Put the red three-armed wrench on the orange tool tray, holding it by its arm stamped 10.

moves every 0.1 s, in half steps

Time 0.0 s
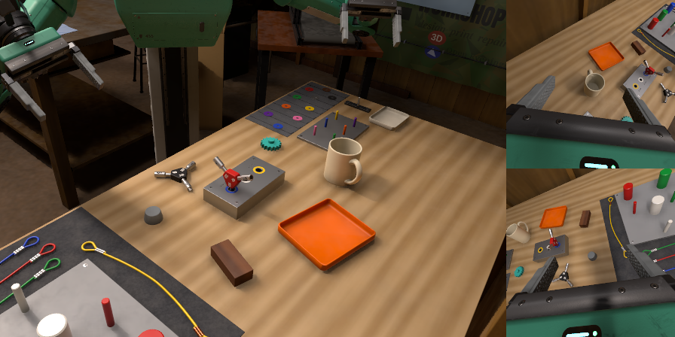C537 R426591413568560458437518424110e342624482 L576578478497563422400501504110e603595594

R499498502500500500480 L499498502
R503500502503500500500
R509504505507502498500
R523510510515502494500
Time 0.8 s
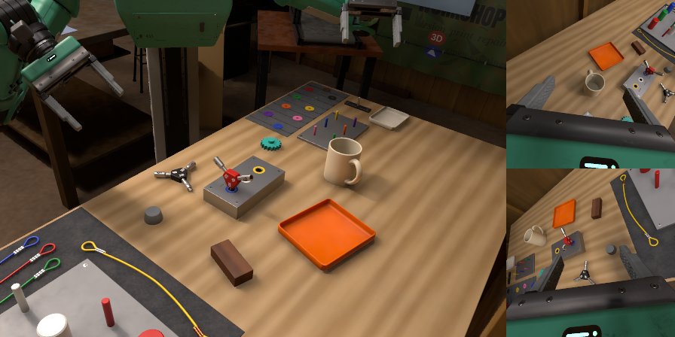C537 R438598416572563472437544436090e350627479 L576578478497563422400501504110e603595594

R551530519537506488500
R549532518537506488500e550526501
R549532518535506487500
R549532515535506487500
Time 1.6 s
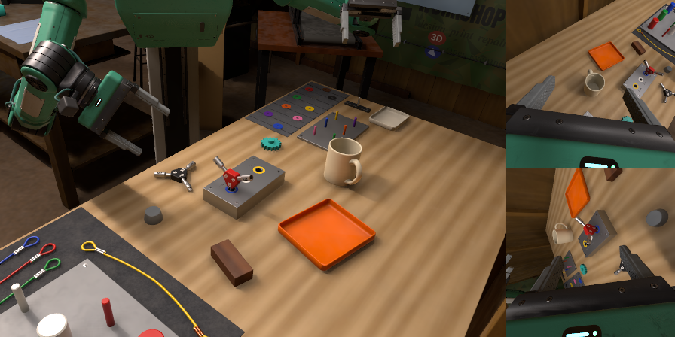C537 R460613423582557500445580476090e368637481 L576578478497563422400501504110e603595594

R546534515536506490500
R545534514537506488500e548526519
R545536514537506488500
R545536514535506487500
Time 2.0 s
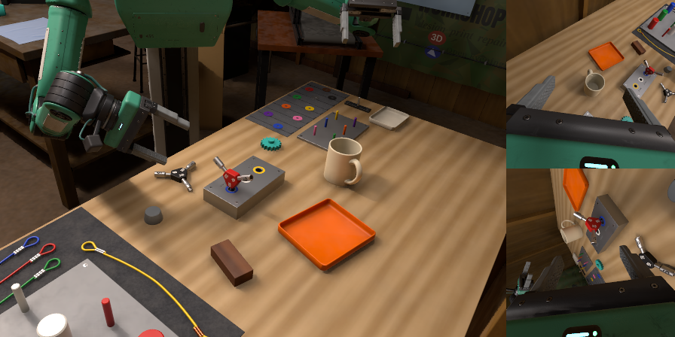C537 R470620426587548511451587502090e378642485 L576578478497563422400501504110e603595594

R543534513535508487500
R540534513534506488500
R537532511533506490500
R531526509527504491500
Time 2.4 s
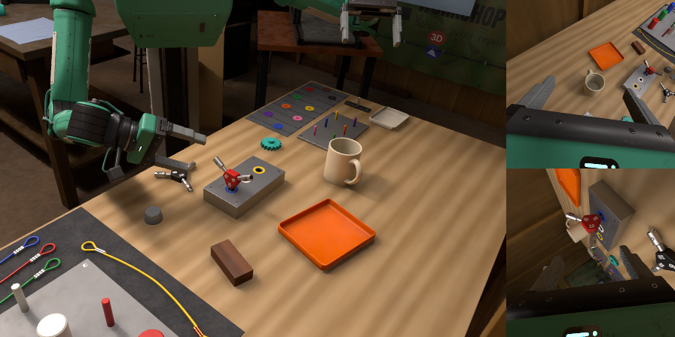C537 R479628428591537518459587527090e386646490 L576578478497563422400501504110e603595594

R520516507518502493500
R508506503508502496500
hold
hold
R499498502
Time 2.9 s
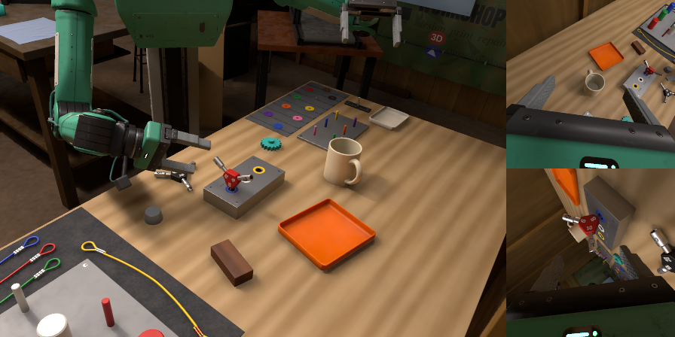C537 R481630428592534519462587532090e388647492 L576578478497563422400501504110e603595594

hold
hold
R498496503
hold
R496498502
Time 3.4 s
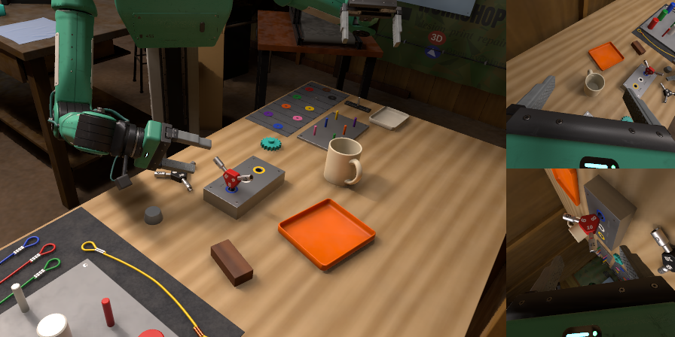C537 R481629429592534519462587532090e388647492 L576578478497563422400501504110e603595594

hold
hold
R509504505500500500485
R524512508500500500469e522502507
R540518511e531504509
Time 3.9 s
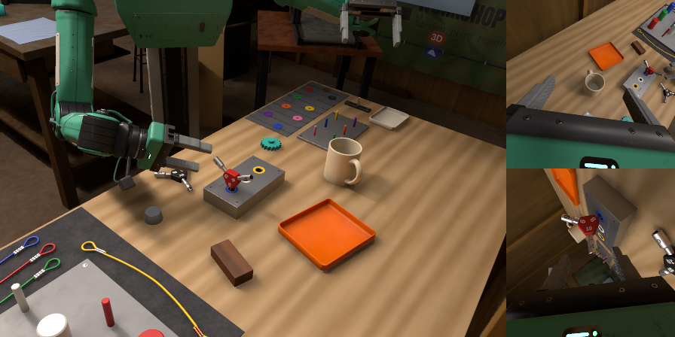C537 R484631429592534519462587532059e390648493 L576578478497563422400501504110e603595594

R549520512500502500485e532504507
R540516511e525502504
R522508507e517500501
R508502503500500500500
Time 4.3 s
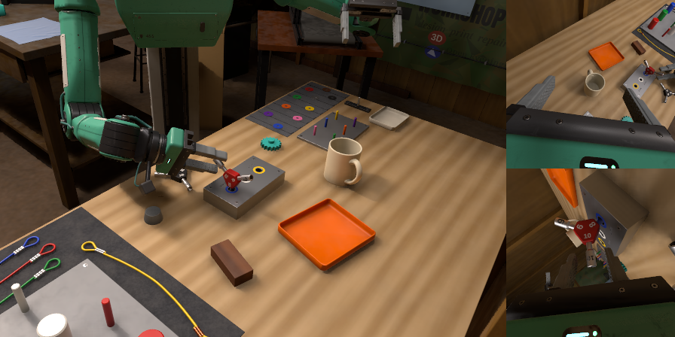C537 R492634431592534518462587532044e395648494 L576578478497563422400501504110e603595594

hold
R499498502
R499498502500500500460
R499498502500500500460
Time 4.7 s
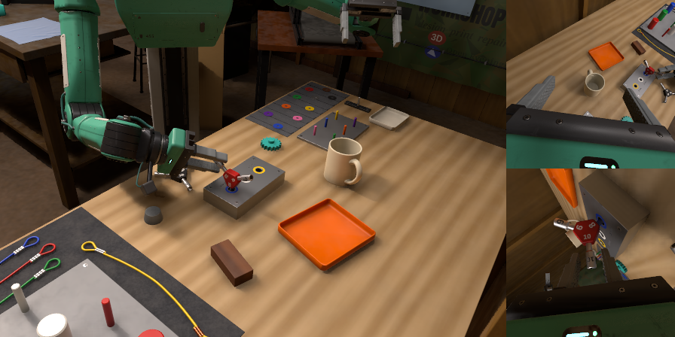C537 R493635431592534518461586532023e395648494 L576578478497563422400501504110e603595594

R497498500500500500466
hold
hold
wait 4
R496500502
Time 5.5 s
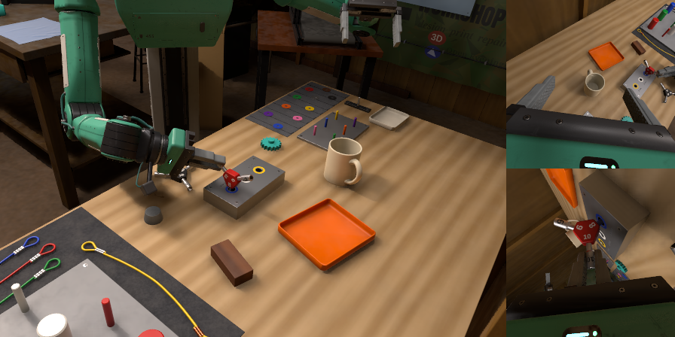C537 R492635431592534518461586532013e395648494 L576578478497563422400501504110e603595594

hold
hold
hold
R497486500
R497472500
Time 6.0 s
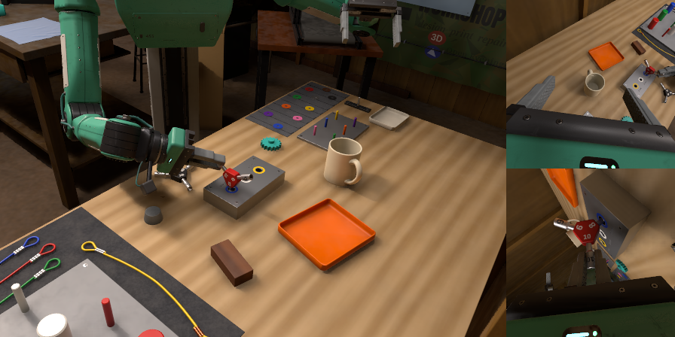C537 R492633431592534519461586533013e395648494 L576578478497563422400501504110e603595594

R496458502
R496452502
R496456502
R498466503
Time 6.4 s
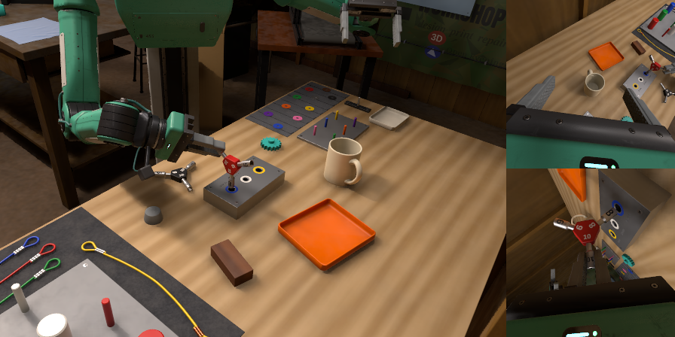C537 R492625431592535518461586532013e395646491 L576578478497563422400501504110e603595594

R499482502
hold
hold
hold
R503496500497498500500
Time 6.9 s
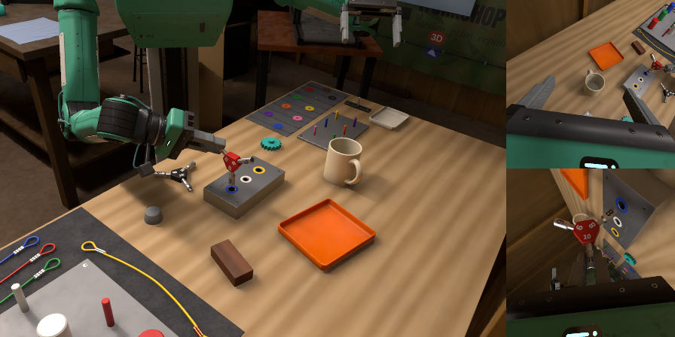C537 R492623431592535519461586532013e395646490 L576578478497563422400501504110e603595594

R509494495492496504500
R520492490483494509500
R529492485475492513500e522472464
R537494481471490515500
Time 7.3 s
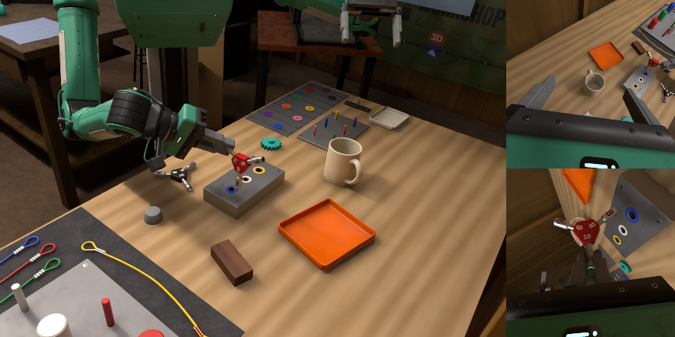C537 R498622428588544518453587518013e398642484 L576578478497563422400501504110e603595594

R541496479471490515500
R541498479469490517500
R540500478468488518500
R540500478467488517500
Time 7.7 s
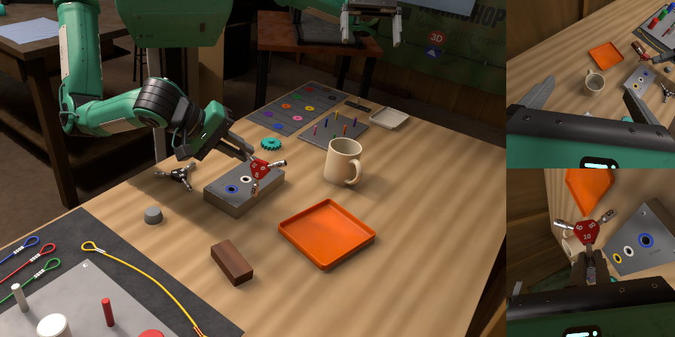C537 R508623423580559514441581494013e404633475 L576578478497563422400501504110e603595594

R543502477468488516500
R543504477469490517500
R541506476469490517500
R538506477468490516500
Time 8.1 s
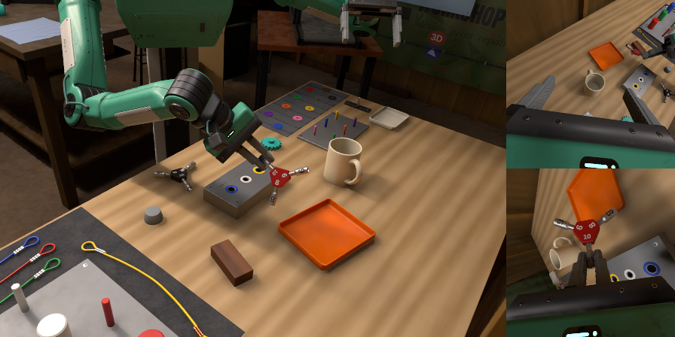C537 R517625418571571505433569471013e410624468 L576578478497563422400501504110e603595594

R538508477468488516500
R540510475468488518500
R541512476468490518500
R538514477468490516500
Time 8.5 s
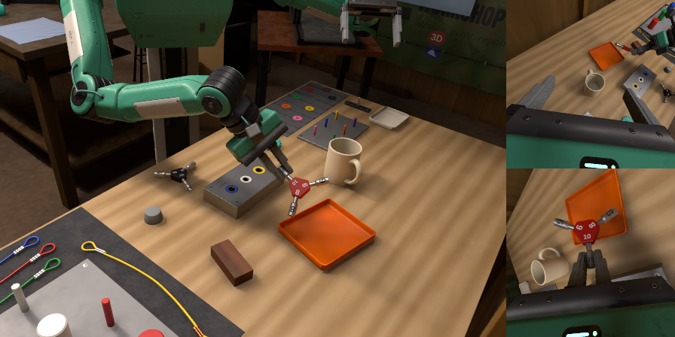C537 R527628412560579493429550451013e418615464 L576578478497563422400501504110e603595594

R537518478468488516500
R536522477468488516500
R534524478469490517500
R531526479469490517500
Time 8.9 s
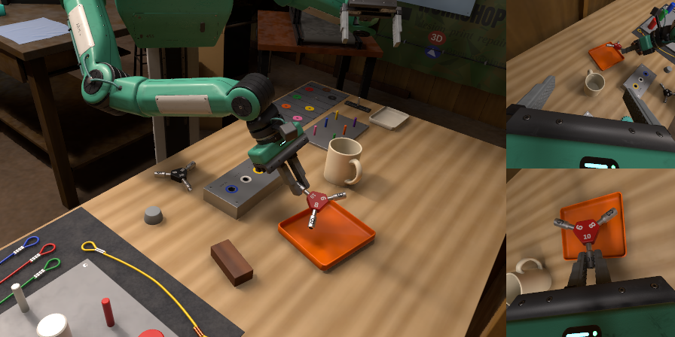C537 R534633408552583481429530437013e426608463 L576578478497563422400501504110e603595594

R529530482468488516500e534470498
R522532484468488516500e527474498
R515532487472490514500e521478499
R509524492480494510500e517480498
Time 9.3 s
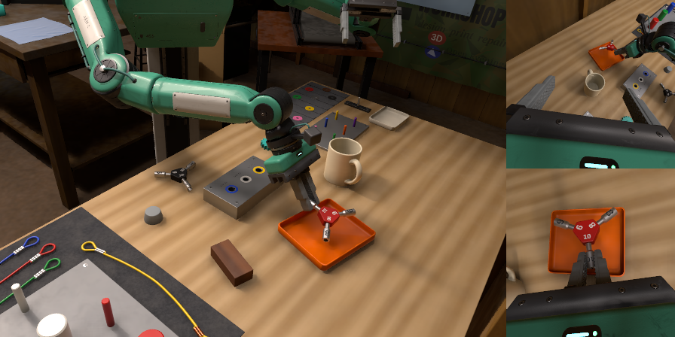C537 R540641403544583465433504426013e431603463 L576578478497563422400501504110e603595594

R504514495488496506500e512484497
R500504500
hold
hold
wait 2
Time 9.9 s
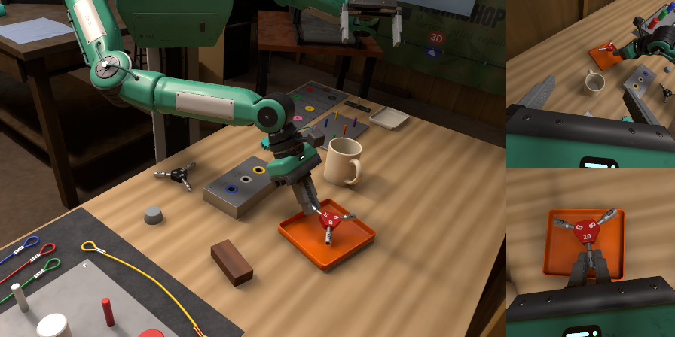C537 R541642403543582463433501425013e432601462 L576578478497563422400501504110e603595594

hold
R498496503
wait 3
R502508504
R505520506
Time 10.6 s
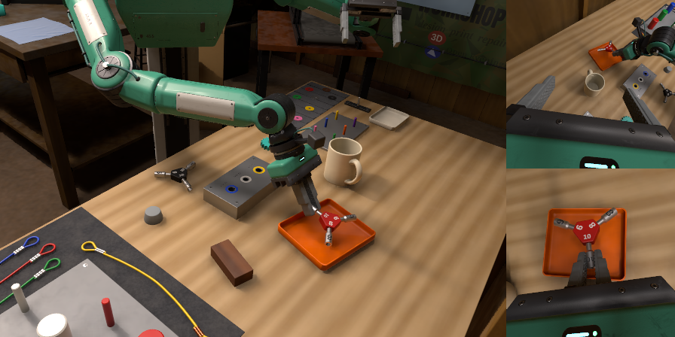C537 R541644403543582463433501425013e432601463 L576578478497563422400501504110e603595594

R505534506497502500500e514502508
R500540503e508496503
R497532500
R496518499
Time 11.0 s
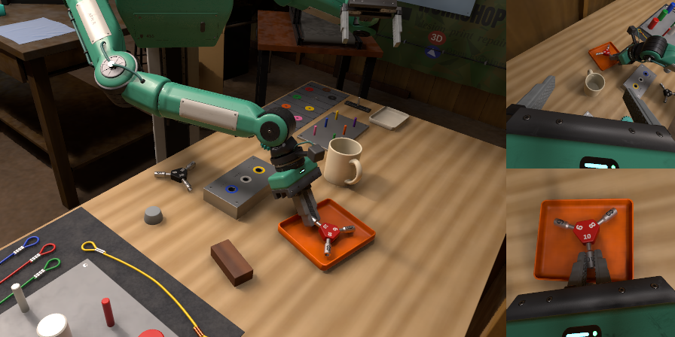C537 R542652404542582461433500426013e433601463 L576578478497563422400501504110e603595594

R498508503
R498500503
hold
hold
R498498503500500500517
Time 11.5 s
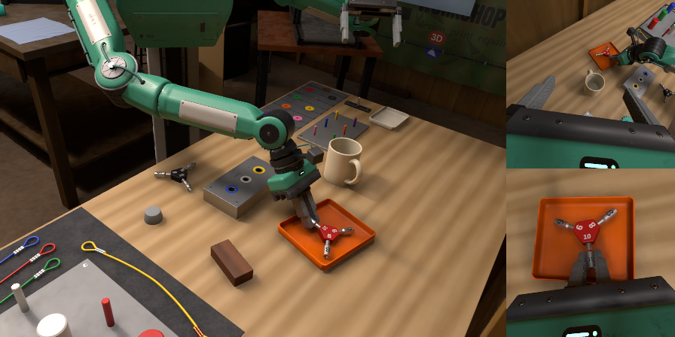C537 R542653404542582461433500426013e433602464 L576578478497563422400501504110e603595594

hold
hold
R497496500
hold
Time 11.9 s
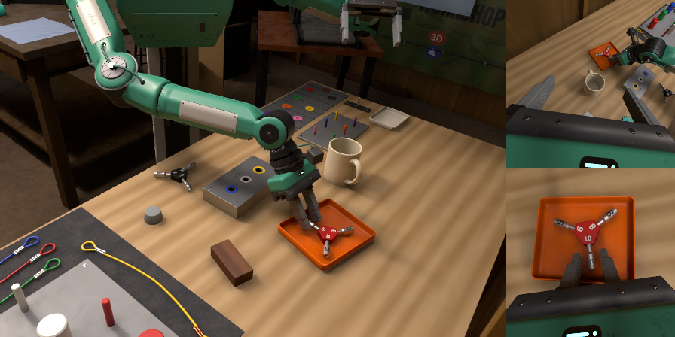C537 R542653404542582461433500426030e433602464 L576578478497563422400501504110e603595594

R497486500
R498474503
R492450507
R487432510500500500540
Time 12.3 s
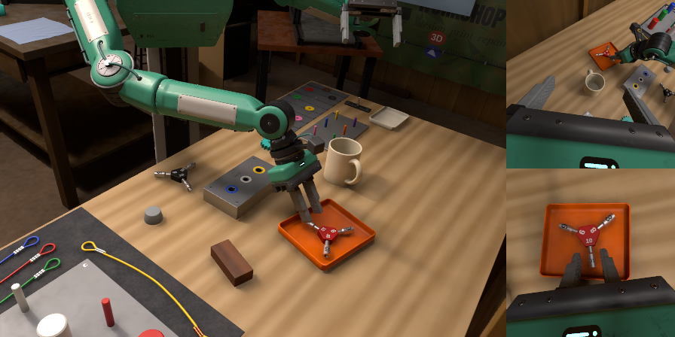C537 R541645404542582461433500426030e432601462 L576578478497563422400501504110e603595594

R482416517500500500540
R476410522500500500540
R472418526502500501540
R470430525502500501534
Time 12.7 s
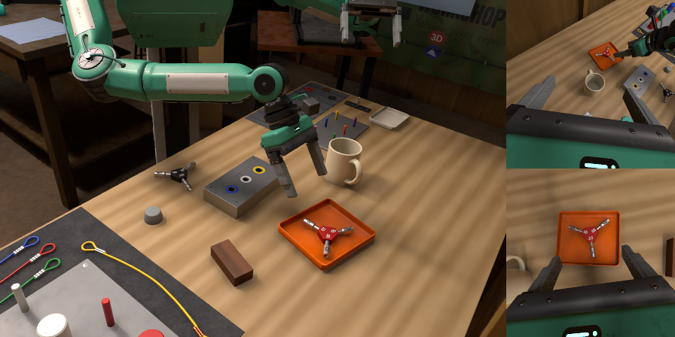C537 R536628409542582461433500426107e425596457 L576578478497563422400501504110e603595594

R477450520
R486468512
R492486507
hold
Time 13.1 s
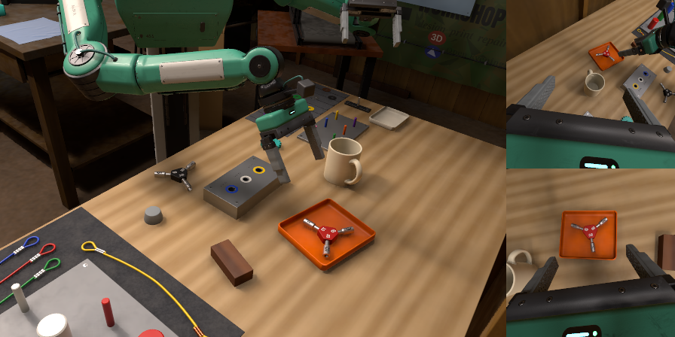C537 R534622411542582462433500426110e422594455 L576578478497563422400501504110e603595594

hold
hold
hold
hold
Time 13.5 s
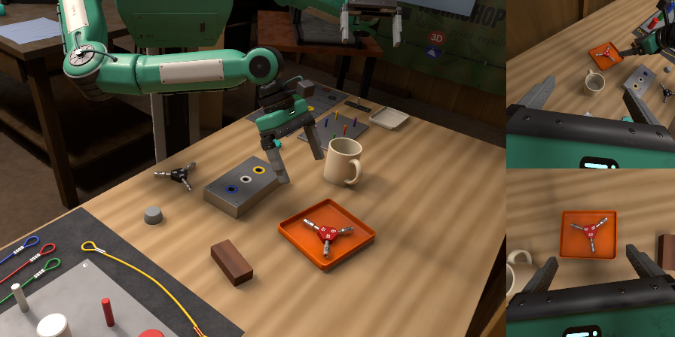C537 R534622411542582462433500426110e421594455 L576578478497563422400501504110e603595594

hold
hold
hold
hold
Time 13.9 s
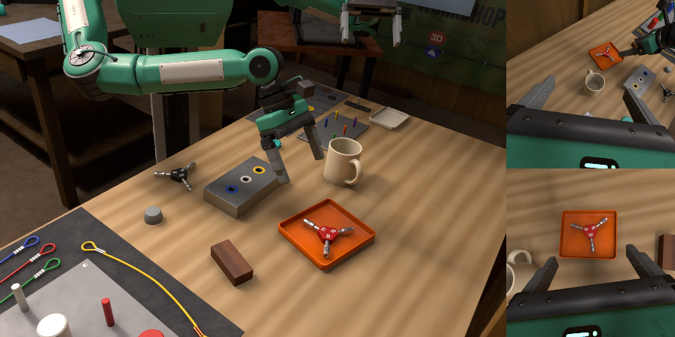C537 R534622411542582462433500426110e422594455 L576578478497563422400501504110e603595594

done
